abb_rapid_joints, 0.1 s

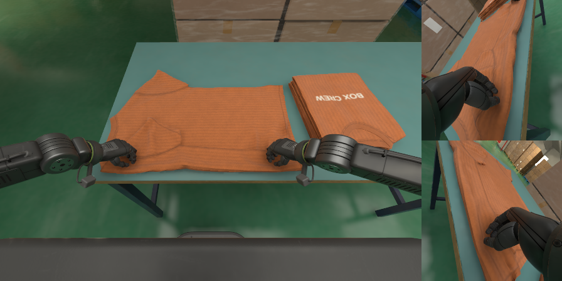R joints 40 76 -72 134 42 -42 30, 372 -201 16, 0 0 -100, 77 64 0, 6, tips 12 30 104, 18 48 105, 4 49 105, -11 50 102, -23 51 92. L joints 72 86 -106 129 61 -28 7, 368 260 16, 0 0 -100, -71 71 0, 6, tips 13 -30 104, 18 -48 105, 4 -49 105, -11 -49 102, -23 -51 92. Torso joints 690. Base. Head 0 58. Camera 121 0 545, 53 0 -85, 0 -100 0
T_ROB_R: MoveAbsJ [39.7,76.0,-72.0,133.7,42.2,-42.0,29.5], vmax, fine, tool0;
T_ROB_R: g_MoveTo 6.2;
T_ROB_R: Set_thumb [12.4,29.7,104.3];
T_ROB_R: Set_index [17.6,48.4,105.1];
T_ROB_R: Set_middle [3.5,48.7,105.1];
T_ROB_R: Set_ring [-10.5,49.5,102.1];
T_ROB_R: Set_little [-23.5,50.8,92.1];
T_ROB_L: MoveAbsJ [71.9,85.8,-106.0,128.8,61.1,-28.1,7.3], vmax, fine, tool0;
T_ROB_L: g_MoveTo 6.0;
T_ROB_L: Set_thumb [12.8,-30.0,104.3];
T_ROB_L: Set_index [17.6,-48.4,105.5];
T_ROB_L: Set_middle [3.6,-48.8,105.0];
T_ROB_L: Set_ring [-10.6,-48.9,102.0];
T_ROB_L: Set_little [-23.4,-51.1,92.0];
Set_torso [689.5];
Set_base [0.0,0.0,0.0];
Set_head [0.0,58.1];

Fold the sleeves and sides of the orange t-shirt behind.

T_ROB_R: MoveAbsJ [40.6,76.6,-71.5,134.6,43.8,-42.9,29.1], vmax, fine, tool0;
T_ROB_R: g_MoveTo 8.3;
T_ROB_R: Set_thumb [12.6,28.6,104.8];
T_ROB_R: Set_index [17.6,49.4,105.1];
T_ROB_R: Set_middle [3.6,48.9,105.2];
T_ROB_R: Set_ring [-10.5,50.3,102.2];
T_ROB_R: Set_little [-23.1,51.1,92.1];
T_ROB_L: MoveAbsJ [72.7,86.5,-105.3,129.7,62.9,-29.4,6.3], vmax, fine, tool0;
T_ROB_L: g_MoveTo 8.5;
T_ROB_L: Set_thumb [12.9,-28.6,104.9];
T_ROB_L: Set_index [17.7,-49.2,106.2];
T_ROB_L: Set_middle [2.8,-48.4,104.6];
T_ROB_L: Set_ring [-10.6,-49.2,102.0];
T_ROB_L: Set_little [-23.3,-51.2,92.0];
Set_base [-0.1,0.0,0.0];
